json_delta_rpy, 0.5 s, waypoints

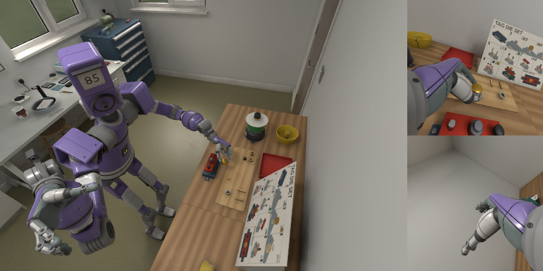R 410 -428 628, 97 20 16, 19 -98 8, 96, tips 15 -12 123, 21 106 124, 4 106 125, -13 107 122. L 544 166 93, 26 -73 -63, -94 -34 0, 13, tips 15 -27 125, 15 -67 126, 7 -43 65, -10 -41 57. Base. Camera 728 -493 1009, -28 63 -72, 94 34 -7

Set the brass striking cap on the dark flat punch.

{"right": {"position": {"x": -0.1, "y": 0.0, "z": 0.0}}, "left": {"position": {"x": -74.0, "y": -5.4, "z": 22.2}, "rotation": {"roll": -0.2, "pitch": 0.1, "yaw": -0.3}, "grip": 0.00, "thumb": {"thumb_x": 1.1, "thumb_y": -9.9, "thumb_z": -2.1}, "index": {"index_x": 1.3, "index_y": 9.6, "index_z": -2.4}, "middle": {"middle_x": 0.0, "middle_y": -0.5, "middle_z": -1.7}, "ring": {"ring_x": 0.0, "ring_y": -0.1, "ring_z": -0.2}}, "base": {"forward": 0.0, "left": 0.2, "turn_left": 0.0}}
